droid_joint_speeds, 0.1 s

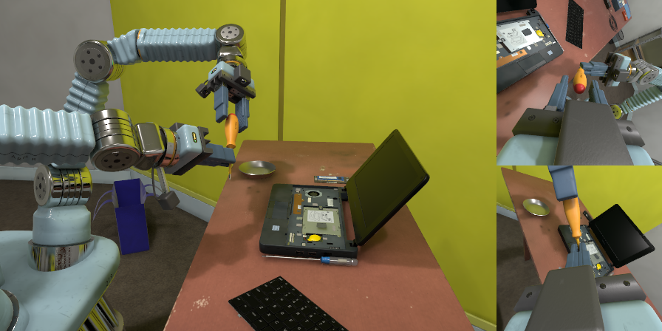R joints 43 13 73 114 8 8 -81, 539 -1 156, 63 69 -35, 72 -35 60, 4. L joints -36 21 -41 73 48 85 -46, 539 84 205, 12 -80 -59, -69 -49 53, 42. Torso joints 246. Camera 666 -682 415, -11 92 -37, 99 12 -1

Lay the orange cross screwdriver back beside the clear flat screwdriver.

[-1.18, -0.32, -1.41, -0.09, -0.09, 0.08, 0.83, 1.00, -0.12, 0.22, -0.31, -0.27, -0.38, -0.15, 0.45, 0.63, 0.001]
